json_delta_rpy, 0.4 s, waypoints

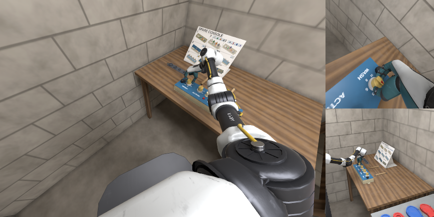R 570 -496 87, 0 0 -100, 84 55 0, 25, tips 15 26 124, 24 65 125, 6 66 125, -10 42 56, -22 41 51. Base. Head -25 52. Camera 76 -36 618, 53 -26 -81, -42 -91 1

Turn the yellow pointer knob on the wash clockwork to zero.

{"arm": {"position": {"x": -1.2, "y": 1.0, "z": -14.2}, "rotation": {"roll": 0.1, "pitch": 0.1, "yaw": 0.0}, "grip": 0.10, "thumb": {"thumb_x": 3.0, "thumb_y": 26.5, "thumb_z": -8.9}, "index": {"index_x": -1.8, "index_y": -14.2, "index_z": -4.1}, "middle": {"middle_x": -0.4, "middle_y": -11.6, "middle_z": -5.0}, "ring": {"ring_x": -0.5, "ring_y": -0.5, "ring_z": 0.5}, "little": {"little_x": 0.7, "little_y": -0.9, "little_z": 0.7}}, "base": {"forward": 0.0, "left": -0.1, "turn_left": 0.0}, "head": {"pan": 0.1, "tilt": -0.1}}
